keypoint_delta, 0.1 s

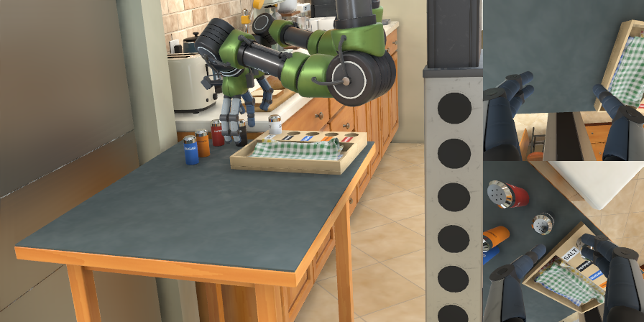R -1 406 1878, 0 100 0, 91 0 41, 54, tips 0 -36 145, 12 35 147, -12 35 147. L -31 363 1452, 3 100 8, 41 -8 91, 92, tips 0 55 146, 12 -53 147, -12 -54 147. Base. Camera 525, -3 29 96, 100 9 0

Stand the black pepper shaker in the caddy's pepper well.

R469506506495500499503501502t500500500i500501500m500501500 L500500500502500504499500495t500500500i500500500m500500500
